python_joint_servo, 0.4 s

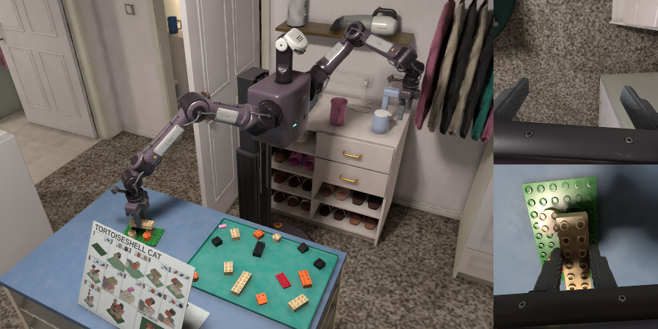R joints 39 130 -138 74 2 47 41, -200 -692 905, 1 0 -100, -37 93 0, 30. L joints -30 147 32 89 -78 47 125, 491 322 1138, 0 0 -100, 0 100 0, 110. Torso joints 709. Base. Camera 883 -1458 2036, -48 67 -57, 82 57 -3
right.servo_j([0.672, 2.264, -2.412, 1.286, 0.035, 0.815, 0.721])
right.gripper.move(0.030)
left.servo_j([-0.520, 2.571, 0.560, 1.553, -1.353, 0.824, 2.190])
left.gripper.move(0.110)
torso.move(0.709)
base.move(0.000, 0.000, 0.000)

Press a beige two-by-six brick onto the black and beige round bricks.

right.servo_j([0.695, 2.254, -2.433, 1.273, 0.039, 0.811, 0.711])
right.gripper.move(0.000)
